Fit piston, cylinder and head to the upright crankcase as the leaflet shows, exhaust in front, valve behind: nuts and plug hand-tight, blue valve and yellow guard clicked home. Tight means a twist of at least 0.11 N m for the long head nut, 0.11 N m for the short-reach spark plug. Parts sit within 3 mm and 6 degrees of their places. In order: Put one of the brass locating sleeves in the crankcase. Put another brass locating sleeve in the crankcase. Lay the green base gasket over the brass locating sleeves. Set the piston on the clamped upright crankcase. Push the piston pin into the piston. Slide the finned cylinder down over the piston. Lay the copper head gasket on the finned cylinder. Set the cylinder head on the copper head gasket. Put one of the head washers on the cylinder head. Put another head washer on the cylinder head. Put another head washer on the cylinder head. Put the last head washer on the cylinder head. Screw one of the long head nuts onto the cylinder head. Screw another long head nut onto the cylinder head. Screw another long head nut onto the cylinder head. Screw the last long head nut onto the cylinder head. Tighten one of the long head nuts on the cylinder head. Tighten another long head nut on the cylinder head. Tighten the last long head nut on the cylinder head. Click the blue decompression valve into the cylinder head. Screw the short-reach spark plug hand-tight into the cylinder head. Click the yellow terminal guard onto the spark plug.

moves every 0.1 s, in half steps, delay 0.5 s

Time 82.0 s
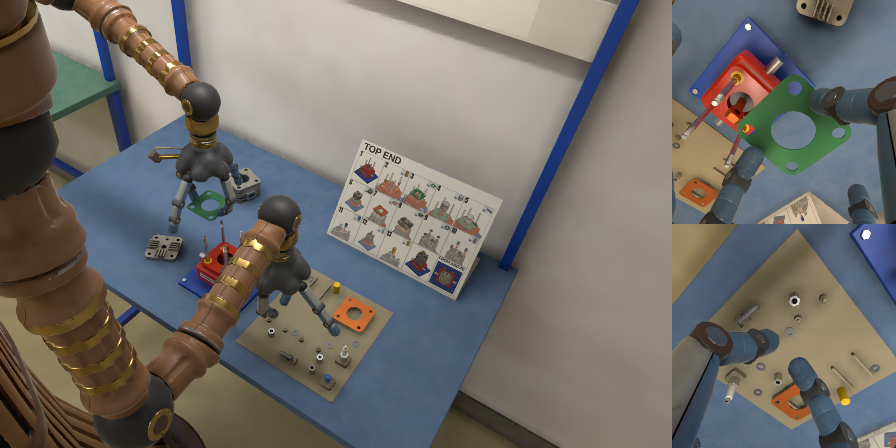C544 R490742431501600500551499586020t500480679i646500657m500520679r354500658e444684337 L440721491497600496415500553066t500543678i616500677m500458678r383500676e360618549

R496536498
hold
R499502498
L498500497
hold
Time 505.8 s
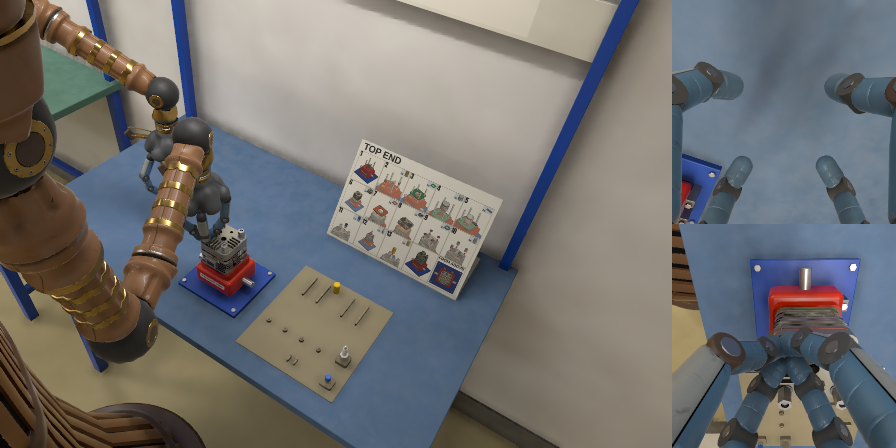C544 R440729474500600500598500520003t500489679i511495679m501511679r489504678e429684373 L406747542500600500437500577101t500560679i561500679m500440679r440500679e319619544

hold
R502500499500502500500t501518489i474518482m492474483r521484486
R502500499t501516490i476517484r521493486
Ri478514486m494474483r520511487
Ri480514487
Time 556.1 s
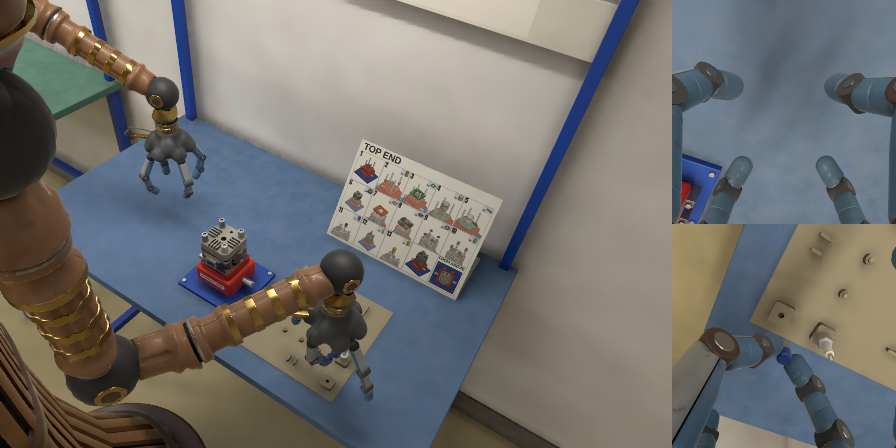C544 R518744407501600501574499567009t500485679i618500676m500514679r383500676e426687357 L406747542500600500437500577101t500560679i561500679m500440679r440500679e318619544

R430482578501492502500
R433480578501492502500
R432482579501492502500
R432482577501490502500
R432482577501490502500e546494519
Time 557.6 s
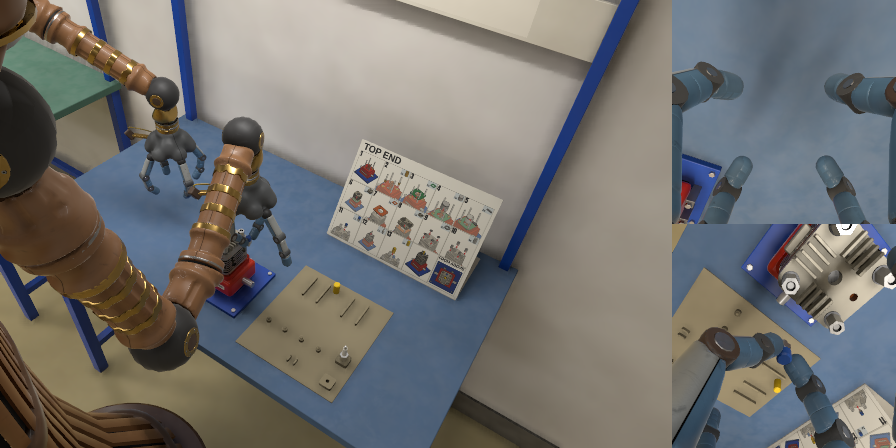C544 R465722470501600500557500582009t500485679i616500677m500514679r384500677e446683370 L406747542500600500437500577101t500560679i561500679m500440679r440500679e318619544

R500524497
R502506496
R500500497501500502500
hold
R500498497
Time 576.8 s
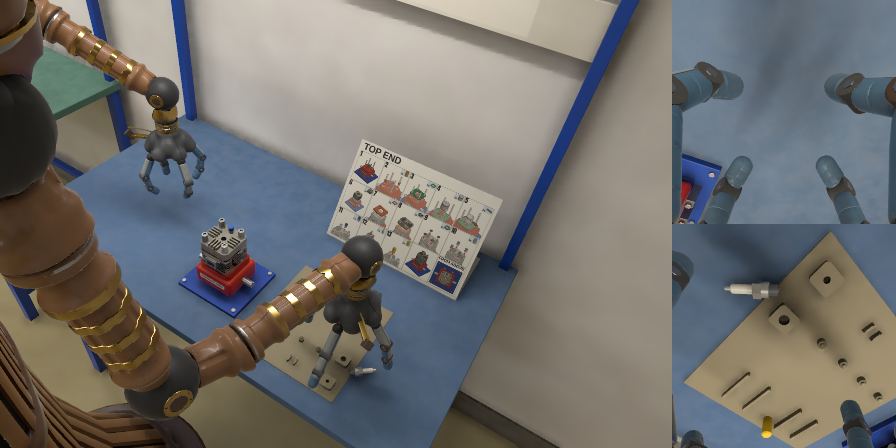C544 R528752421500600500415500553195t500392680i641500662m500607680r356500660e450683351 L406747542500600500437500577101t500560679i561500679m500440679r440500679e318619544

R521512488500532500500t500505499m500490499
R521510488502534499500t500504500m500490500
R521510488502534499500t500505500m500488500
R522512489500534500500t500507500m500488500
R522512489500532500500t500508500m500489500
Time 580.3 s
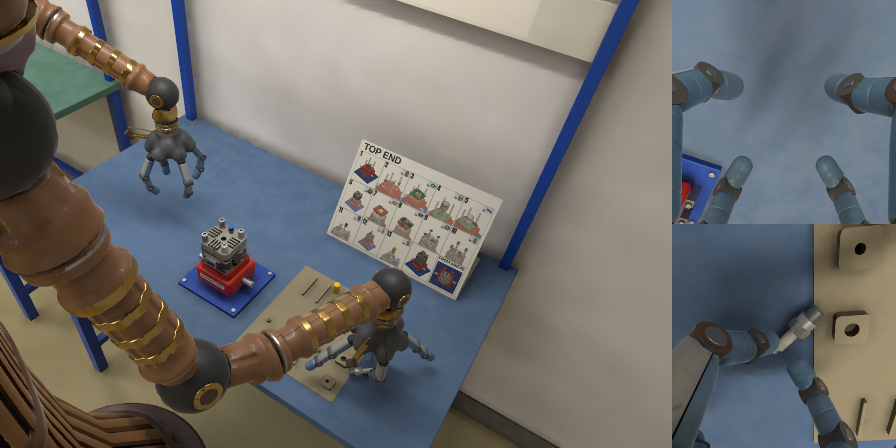C544 R544767414500600500484500599018t500480679i645500659m500518678r359500662e462680352 L406747542500600500437500577101t500560679i561500679m500440679r440500679e318619544

hold
hold
hold
hold
hold
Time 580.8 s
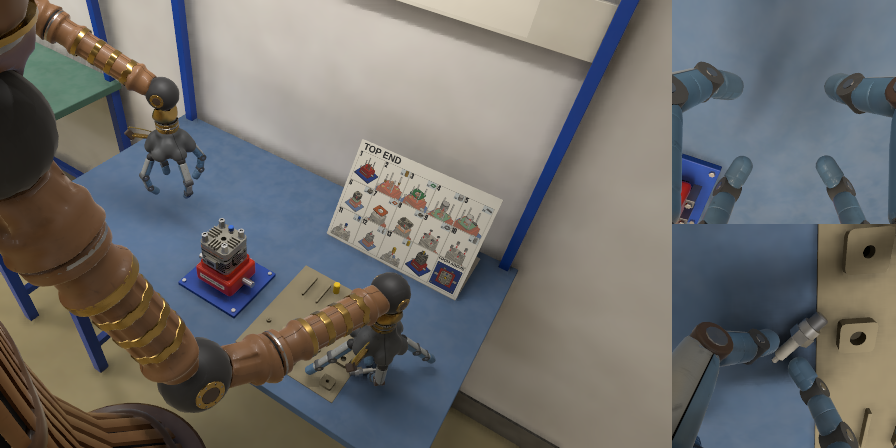C544 R544771414500600500484500599019t500480679i644500659m500519679r355500658e462679352 L406747542500600500437500577101t500560679i561500679m500440679r440500679e318619544

R499500496
R499502496
hold
R499500498
R499500498
hold
R500500497
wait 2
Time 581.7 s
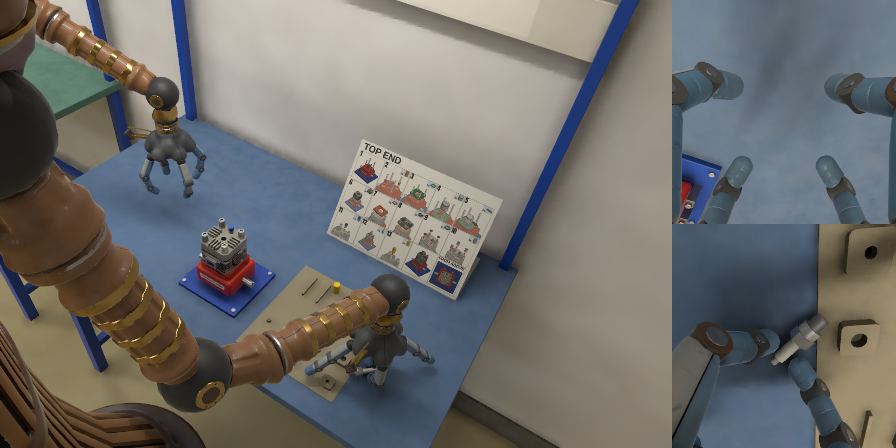C544 R544771414500600500484500599020t500480679i644500659m500520679r355500658e462679352 L406747542500600500437500577101t500560679i561500679m500440679r440500679e318619544

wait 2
R498500497
R498502497
Rt500505500i502500498m500496500
R500500497
Rt500505500m500495500
Rt500505500m500495500
Rt500505500m500495500
Rt500501500m500499500
Rt500502498i501500499m500496497r501500501
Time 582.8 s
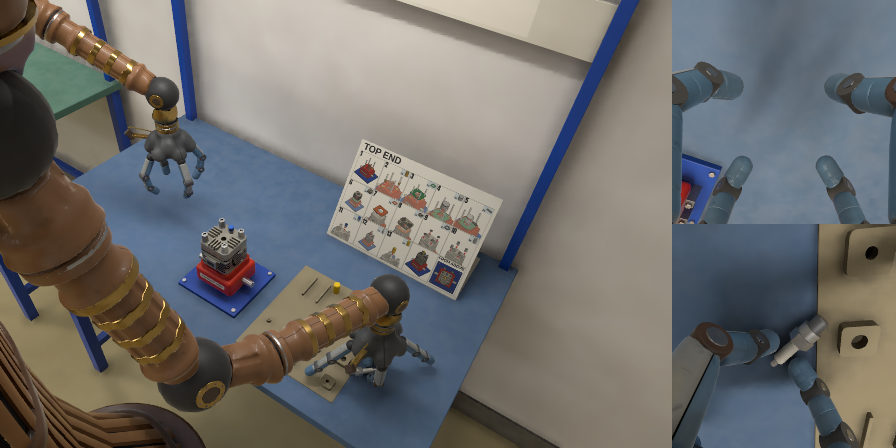C544 R544772414500600500484500599018t500481679i644500659m500519679r355500658e462679353 L406747542500600500437500577101t500560679i561500679m500440679r440500679e318619544

Ri499500501r503500503
Rt500505498i498500502m500494497r504500504
Ri498500502r504500503
hold
Ri498500501r501500501
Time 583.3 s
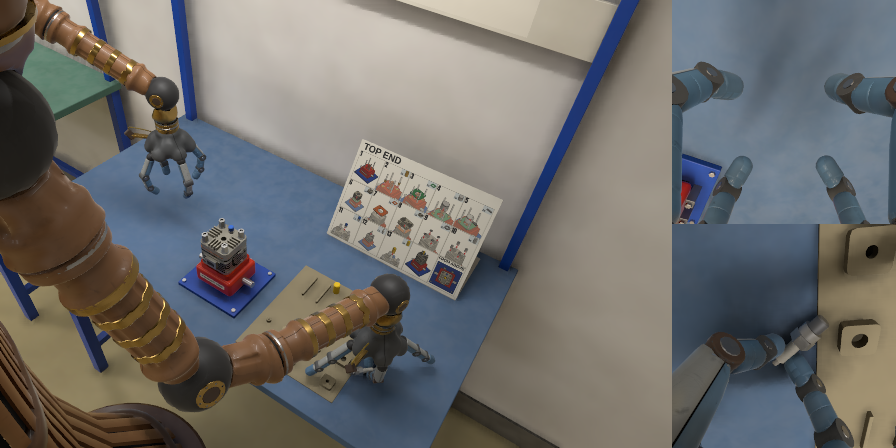C544 R544772414500600500484500599008t500487680i644500660m500515680r355500658e462679353 L406747542500600500437500577101t500560679i561500679m500440679r440500679e318619544

hold
hold
R499498498
R499496498
R498492497
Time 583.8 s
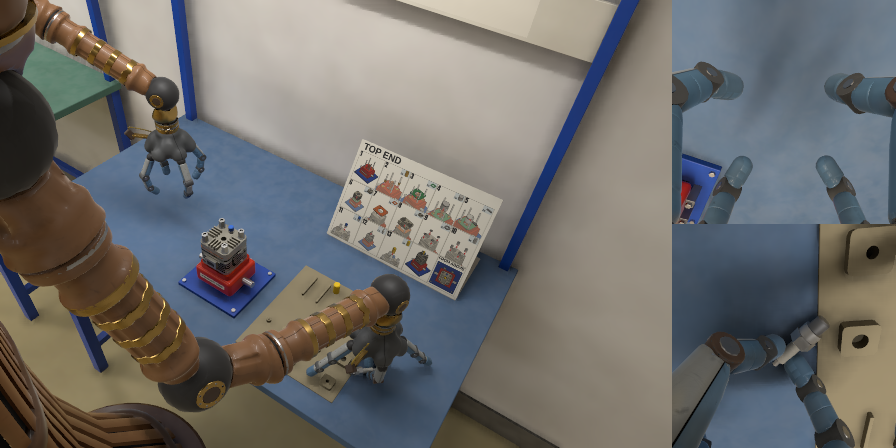C544 R544772414500600500484500599007t500488679i640500663m500515679r362500665e462679353 L406747542500600500437500577101t500560679i561500679m500440679r440500679e318619544

R496490495
R495488496
R496486498
R495486496
R492486496
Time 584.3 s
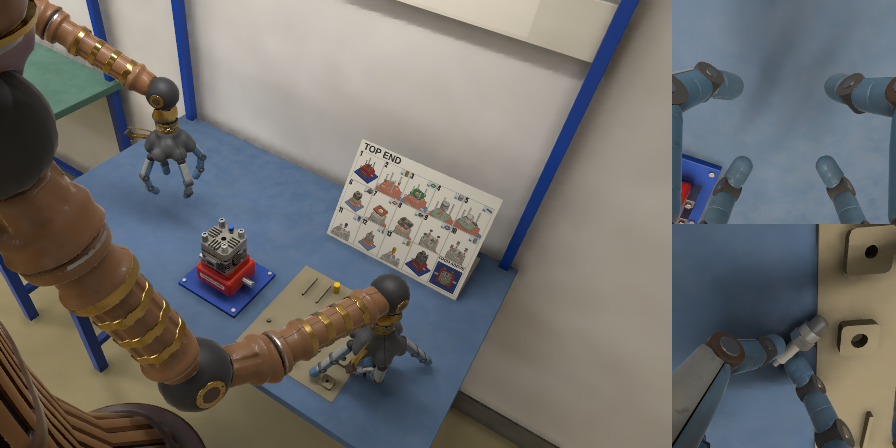C544 R544772414500600500484500599007t500488679i634500667m500515679r361500663e462679353 L406747542500600500437500577101t500560679i561500679m500440679r440500679e318619544

R490486497
R492486496
R491486494
R489488495
R489490495
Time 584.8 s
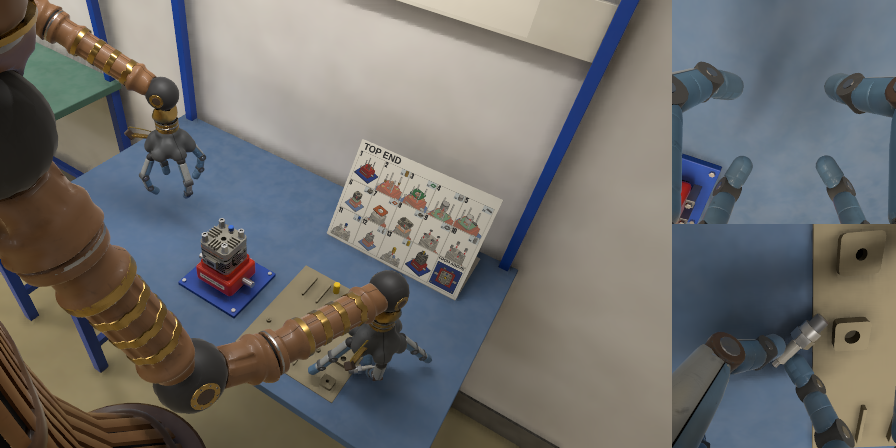C544 R543768414500600500484500599007t500488679i634500668m500515679r361500663e460680352 L406747542500600500437500577101t500560679i561500679m500440679r440500679e318619544

R492492496
R495496496
hold
hold
R498498504500492500500
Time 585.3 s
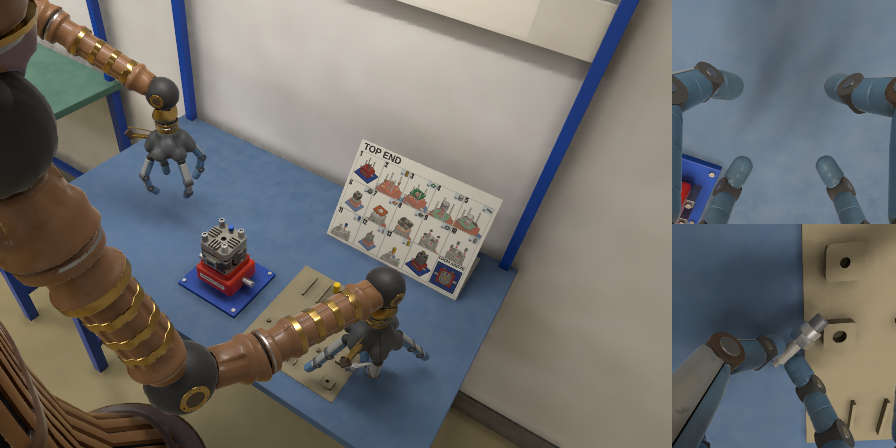C544 R540765413500600500484500599007t500488679i634500668m500515679r361500663e457681352 L406747542500600500437500577101t500560679i561500679m500440679r440500679e318619544

R498498511500484500500
R498498514500482500500
R498498514500480500500
R498500514502480499500
R499500516502480499500
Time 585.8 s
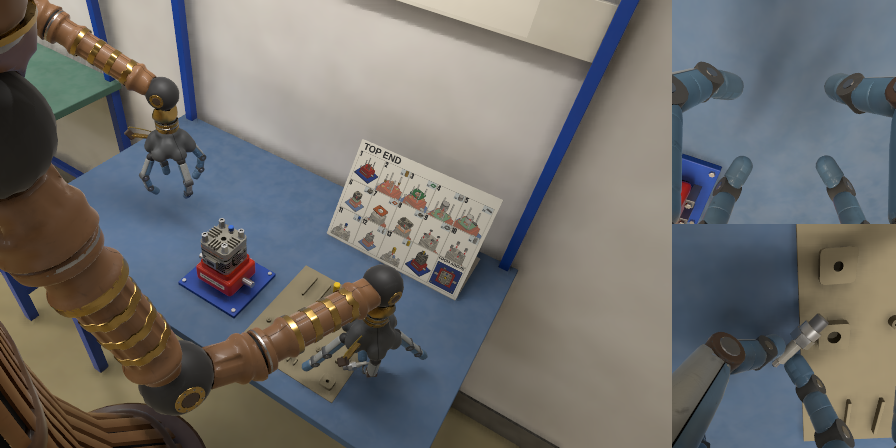C544 R539764413500600500484500599007t500488679i634500668m500515679r361500663e455682352 L406747542500600500437500577101t500560679i561500679m500440679r440500679e318619544

R496498515500480500500
R496498515500480500500
R499500516501478502500
R499498516501478502500
R498498514502480499500
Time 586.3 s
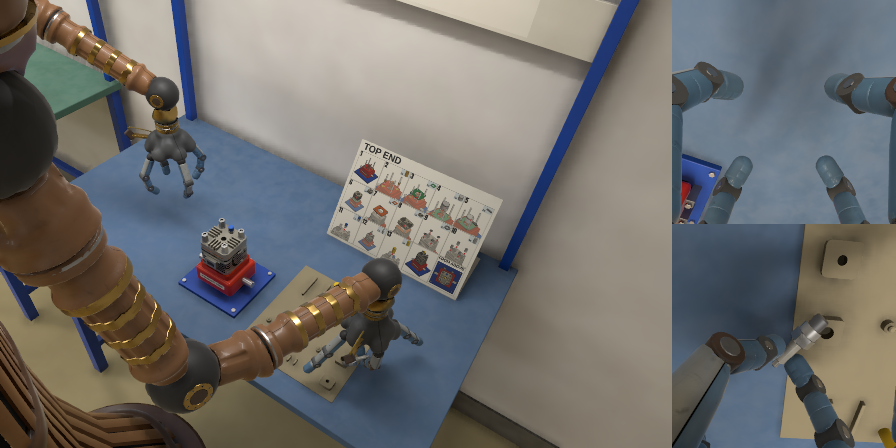C544 R539764418500600500467500595007t500488679i634500668m500515679r361500663e458681353 L406747542500600500437500577101t500560679i561500679m500440679r440500679e318619544

R496498515502480499500
R498498514500480500500
R498498514500480500500
R498498514500480500500
R498498514500480500500
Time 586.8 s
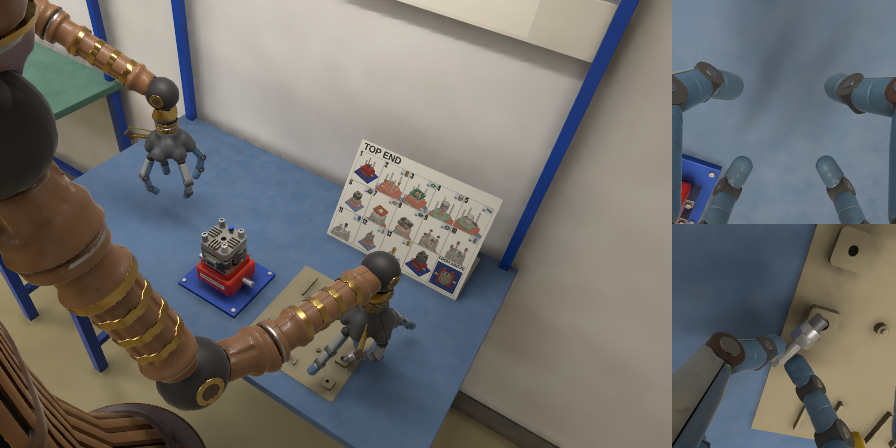C544 R539764423500600500449500586007t500488679i634500668m500515679r361500663e462680353 L406747542500600500437500577101t500560679i561500679m500440679r440500679e318619544

R499498516503480500500
R497500517503478500500
R496500515500478500500
R498500514500480500500e527488503
R499504513500482500500
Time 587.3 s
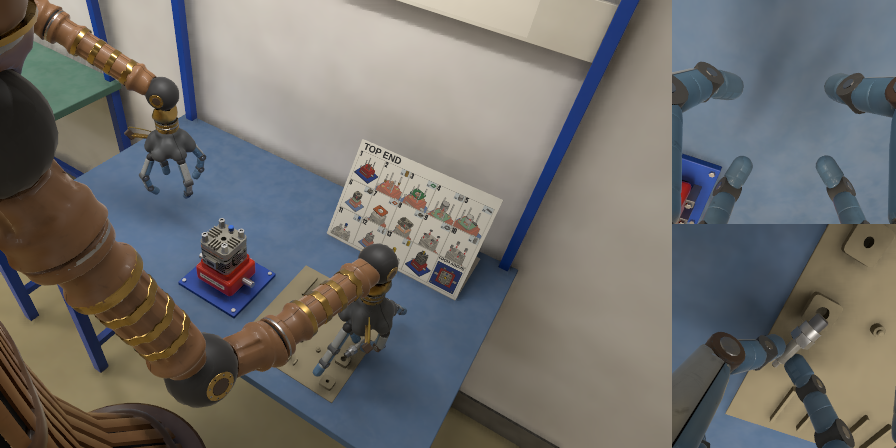C544 R538764427500600500433500574007t500488679i634500668m500515679r361500663e465678354 L406747542500600500437500577101t500560679i561500679m500440679r440500679e318619544

R499510508500486500500
R496520505502492499500
R498524501
R498516497
R500502497
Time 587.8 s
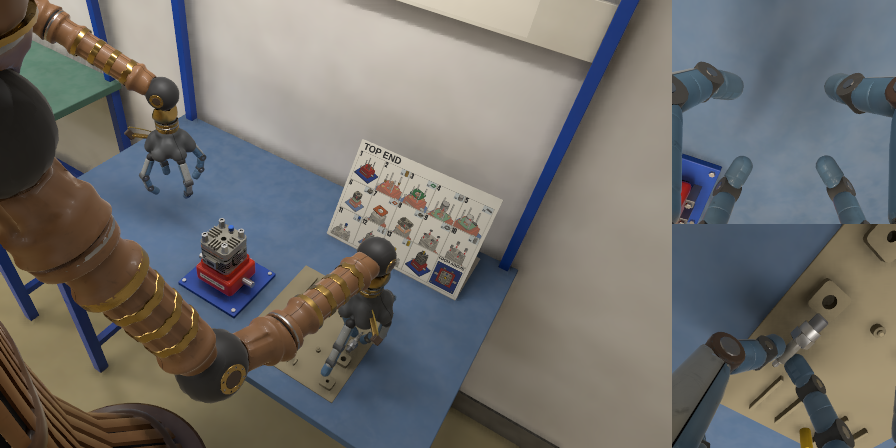C544 R537764433500600500419500559007t500488679i634500668m500515679r361500663e469677355 L406747542500600500437500577101t500560679i561500679m500440679r440500679e318619544

hold
hold
hold
R499502496
R499504496
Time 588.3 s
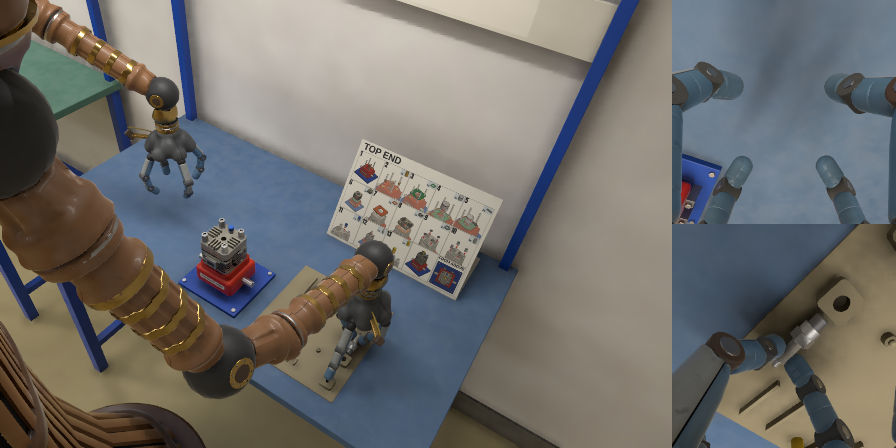C544 R537769434501600500415500553007t500488679i634500668m500515679r361500663e471676356 L406747542500600500437500577101t500560679i561500679m500440679r440500679e318619544

R496504495
R495500494
R497498492
R497500492
hold
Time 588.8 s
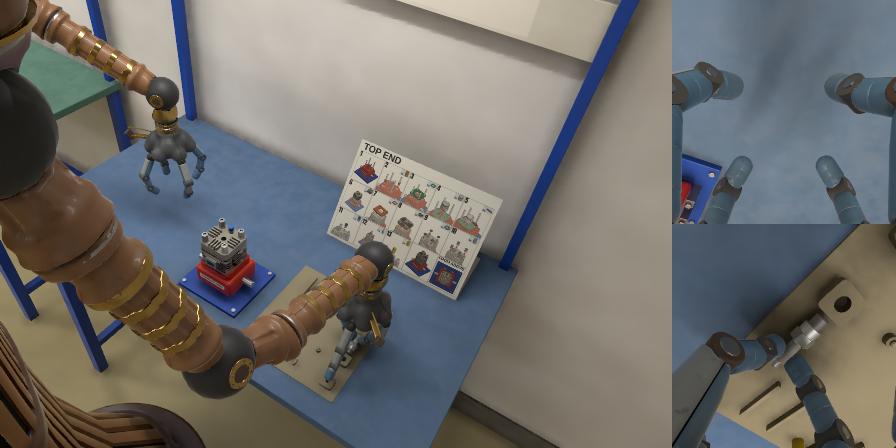C544 R537770434501600500416500554007t500488679i634500668m500515679r361500663e471676356 L406747542500600500437500577101t500560679i561500679m500440679r440500679e318619544

R496498495
R496494495
R496492495
R498492494
R497490492i505500496m502495498
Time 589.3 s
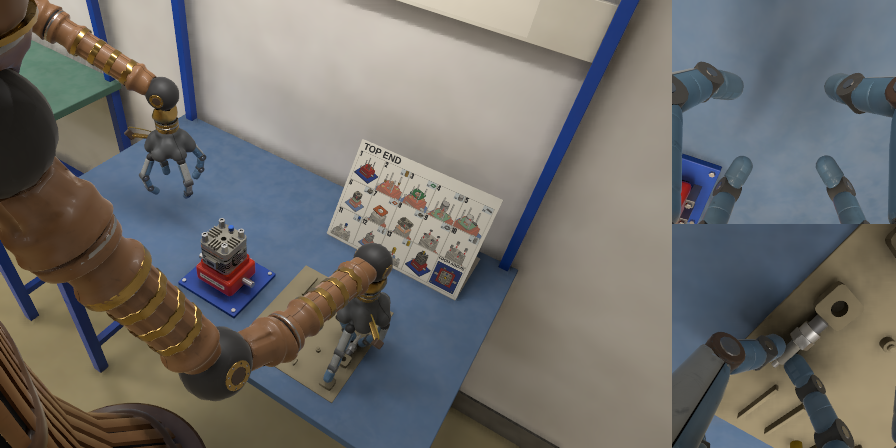C544 R537770433501600500416500554007t500488679i634500668m499515679r361500663e470676356 L406747542500600500437500577101t500560679i561500679m500440679r440500679e318619544

R497490492
R495490494
R495488494
R496488491
R495488489
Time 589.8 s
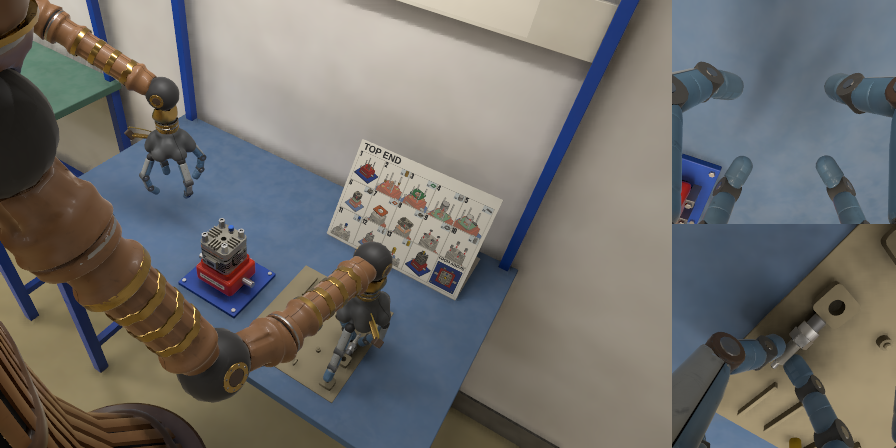C544 R537769433501600500416501554007t500488679i634500668m499514679r361500663e469677355 L406747542500600500437500577101t500560679i561500679m500440679r440500679e318619544

R495490489
R495490489498500501500
R495490489
R494492492
R494494492
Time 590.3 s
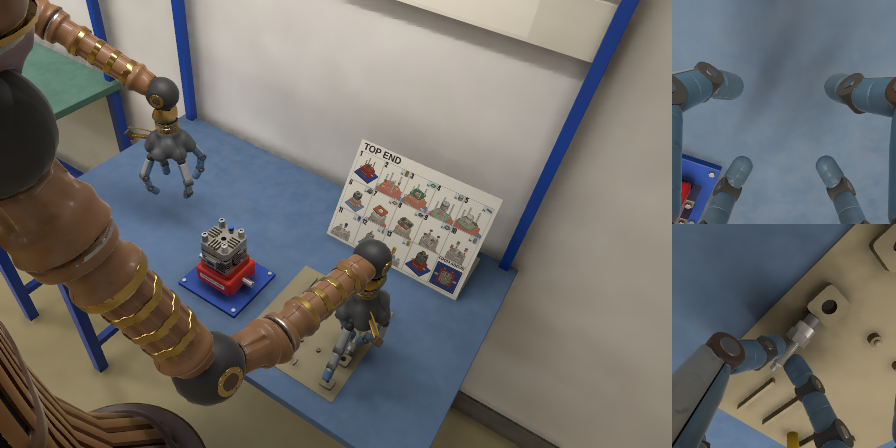C544 R536766432501600500416500554007t500488679i635500667m499514679r361500663e467677354 L406747542500600500437500577101t500560679i561500679m500440679r440500679e318619544

R497496492
R497498492
R498498494
hold
hold
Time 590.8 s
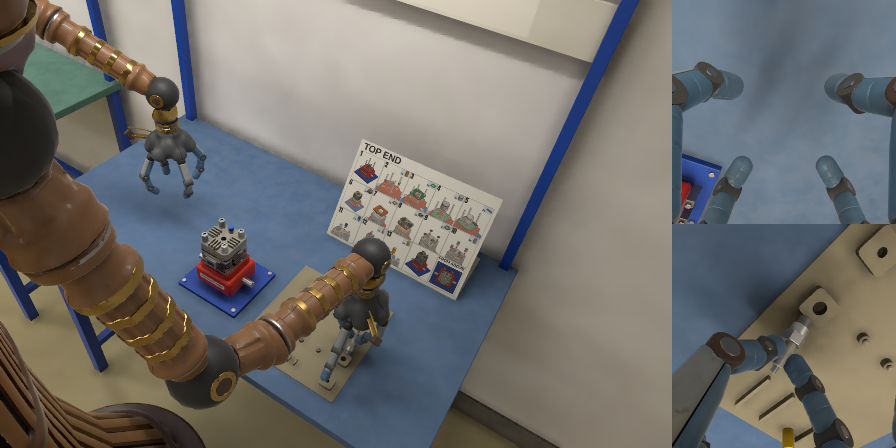C544 R535763430501600500416500554006t500488679i635500667m499514679r361500663e465678353 L406747542500600500437500577101t500560679i561500679m500440679r440500679e318619544

R499500496
R497498492
R496496491
R493494490
R492494489m503495497
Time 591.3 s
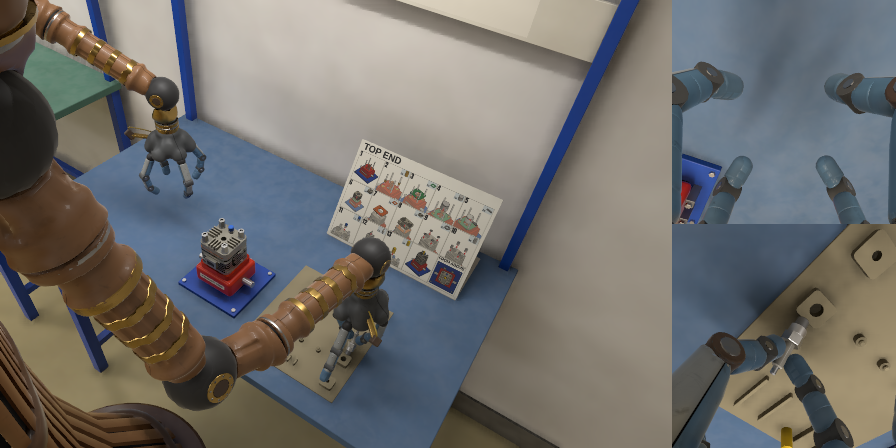C544 R534762430500600500416500554006t500488679i635500667m499514679r361500663e464679353 L406747542500600500437500577101t500560679i561500679m500440679r440500679e318619544

R493494488
R495496486
R492496486
R492496486
R493498488m499496498
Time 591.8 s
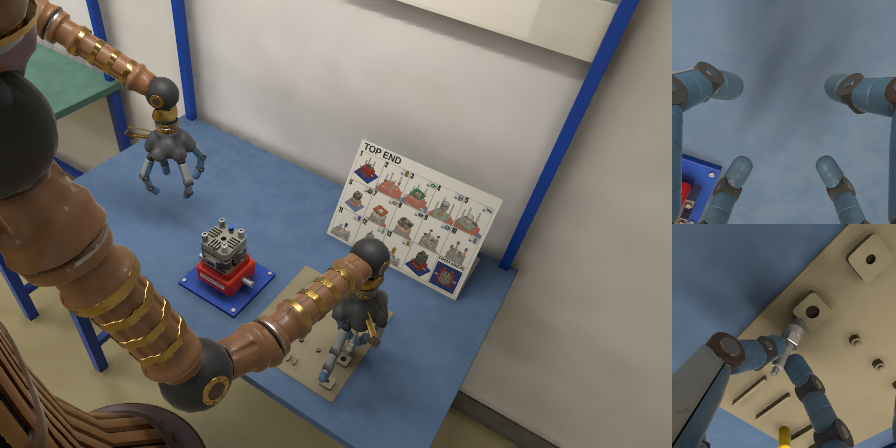C544 R534762429500600500416500554006t500488679i635500667m499514679r361500663e462679352 L406747542500600500437500577101t500560679i561500679m500440679r440500679e318619544

R493498488
R493498488
R495500489
R496500491
hold
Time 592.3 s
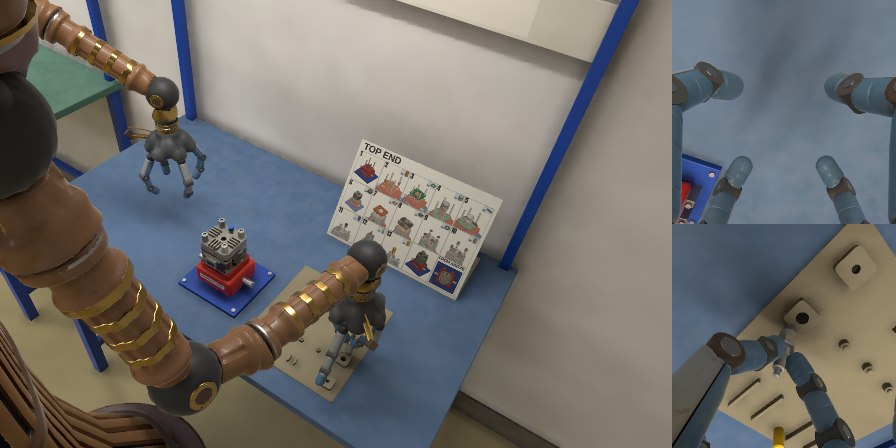C544 R532760426500600500416500554004t500489679i635500667m502513678r361500663e458681351 L406747542500600500437500577101t500560679i561500679m500440679r440500679e318619544

R500500497t500503501i511500491m499499502r493500494
R502500499
Rm500497501
R499498498m500498499r498500498
Rt500504498i499500500m500495497r502500501
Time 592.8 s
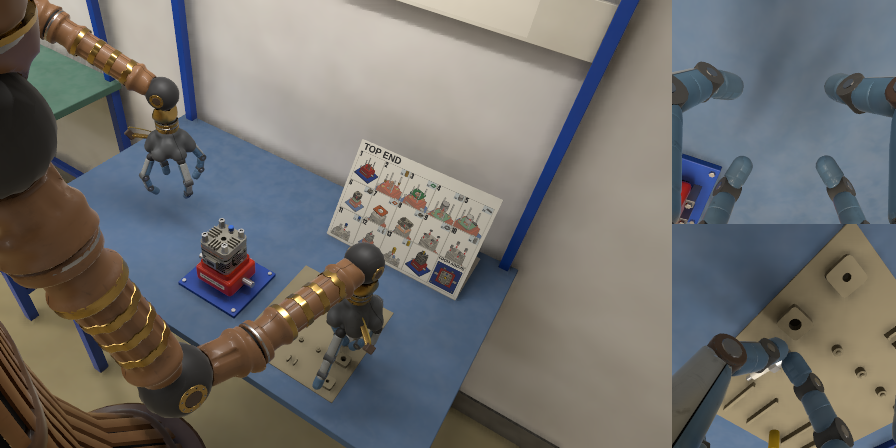C544 R530760424500600500416500554000t500491678i635500667m501510677r361500663e455682351 L406747542500600500437500577101t500560679i561500679m500440679r440500679e318619544

R500498503500502500500i498500502r502500502
R502500520500508500500t500498499i499500500m500500499r499500499
R505504541503514500500t500490500i502500498m500507500r495500496
R506506550503516500500t500486500m500510500
R508504551500516500500t500489500i505500496
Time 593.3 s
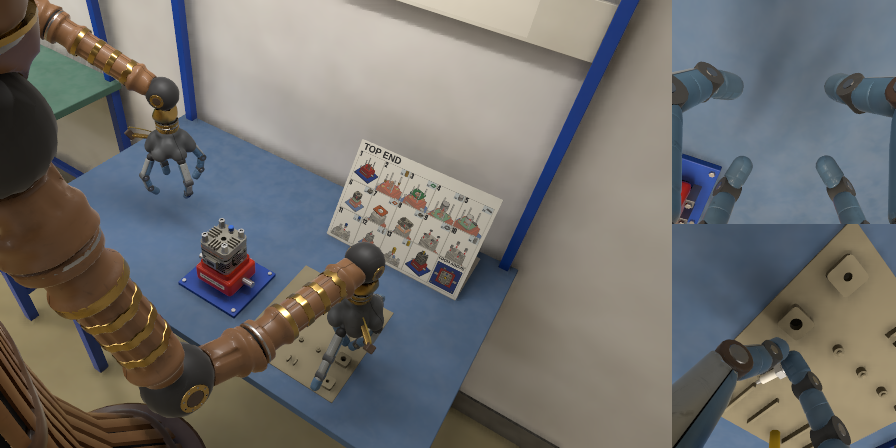C544 R531760424500600500416500554000t500493680i645500658m500510679r354500658e456682351 L406747542500600500437500577101t500560679i561500679m500440679r440500679e318619544

R506504552500516500500t500495500m500506501
R506510545503516500500
R503520528
R500522510503504500500m500501500
R499512498
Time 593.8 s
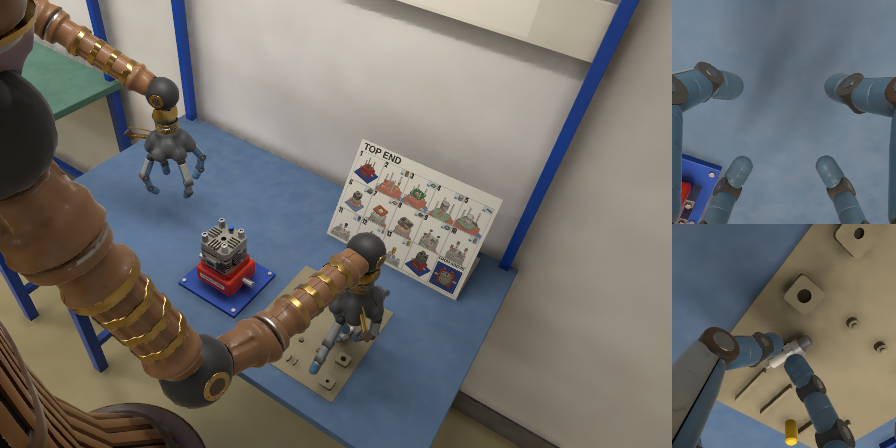C544 R532761433500600500422500562014t500483679i641500662m500516678r355500658e462679354 L406747542500600500437500577101t500560679i561500679m500440679r440500679e318619544

R501502494502500499500
hold
hold
R500504497
R500510497
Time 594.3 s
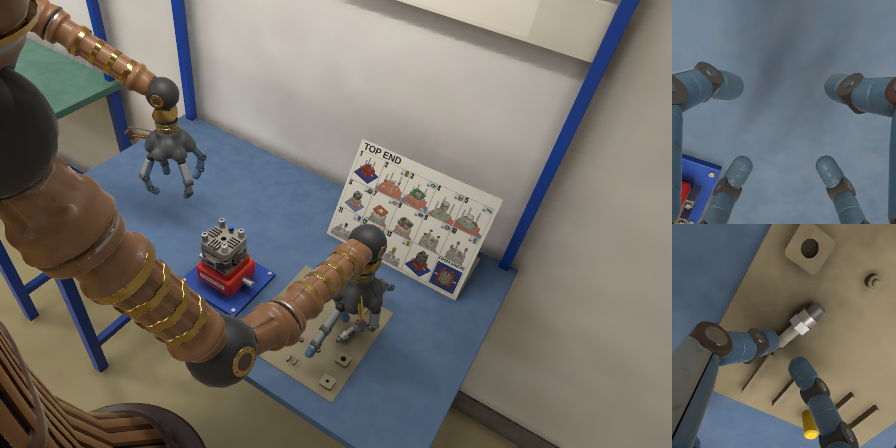C544 R533766442499600500428500569020t500480679i646500657m500520679r354500658e471676360 L406747542500600500437500577101t500560679i561500679m500440679r440500679e318619544

R499514496
R499514496
R500512497
R499510498
R498508497
